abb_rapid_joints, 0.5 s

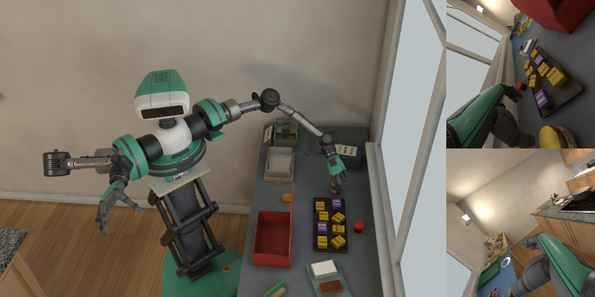R joints 5 115 27 118 54 -77 151, 494 -401 628, 95 3 -31, 5 -100 4, 96, tips 15 -12 123, 21 106 124, 4 106 125, -13 107 122, -28 104 102. L joints 77 88 -107 69 164 -31 -114, 453 612 100, 36 22 -91, -77 62 -15, 78, tips 15 -1 124, 24 -93 125, 6 -93 125, -10 -40 66, -21 -39 60. Torso joints 370. Base. Camera 1446 -565 1607, -67 38 -64, 56 82 -10
T_ROB_R: MoveAbsJ [4.9,115.5,27.3,118.0,54.2,-77.4,150.8], vmax, fine, tool0;
T_ROB_R: g_MoveTo 96.0;
T_ROB_R: Set_thumb [15.0,-12.0,123.1];
T_ROB_R: Set_index [21.1,105.7,124.2];
T_ROB_R: Set_middle [4.0,106.3,125.3];
T_ROB_R: Set_ring [-12.5,106.7,121.6];
T_ROB_R: Set_little [-28.2,104.4,102.2];
T_ROB_L: MoveAbsJ [76.8,87.5,-107.4,69.0,164.4,-31.0,-113.8], vmax, fine, tool0;
T_ROB_L: g_MoveTo 77.7;
T_ROB_L: Set_thumb [15.0,-0.5,124.4];
T_ROB_L: Set_index [23.9,-93.4,125.5];
T_ROB_L: Set_middle [5.9,-92.9,125.3];
T_ROB_L: Set_ring [-9.8,-40.1,66.4];
T_ROB_L: Set_little [-21.4,-38.8,59.9];
Set_torso [369.7];
Set_base [0.0,0.0,0.0];

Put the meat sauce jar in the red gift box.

T_ROB_R: MoveAbsJ [4.7,115.2,27.1,118.2,53.8,-77.4,151.1], vmax, fine, tool0;
T_ROB_L: MoveAbsJ [23.9,87.4,-54.5,67.8,162.0,-32.0,-112.0], vmax, fine, tool0;
T_ROB_L: g_MoveTo 77.5;
T_ROB_L: Set_thumb [15.1,-0.7,124.3];
T_ROB_L: Set_middle [5.9,-93.1,125.3];
T_ROB_L: Set_ring [-10.5,-40.2,66.3];
T_ROB_L: Set_little [-21.1,-38.8,60.1];
Set_torso [372.1];
Set_base [0.0,-0.1,0.0];
